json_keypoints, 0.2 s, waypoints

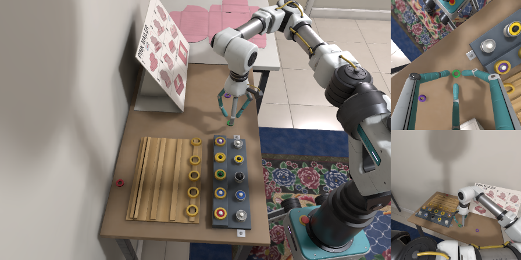R 402 -324 36, 0 0 -100, 97 26 0, 35, tips 0 -24 199, 21 12 199, -20 12 199. Camera 651 394 907, -10 -61 -79, -99 14 2
{"arm": {"points": [401.7, -324.1, 155.8, 375.1, -331.6, 35.8, 428.3, -317.4, 35.8], "thumb": [0.0, -24.5, 199.2], "index": [20.7, 11.8, 199.3], "middle": [-20.2, 11.8, 199.4]}}

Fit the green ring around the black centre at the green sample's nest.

{"arm": {"points": [401.3, -323.3, 141.1, 378.5, -329.8, 21.1, 424.0, -317.7, 21.0], "thumb": [0.0, -23.5, 199.2], "index": [18.7, 10.8, 199.3], "middle": [-18.2, 10.8, 199.4]}}
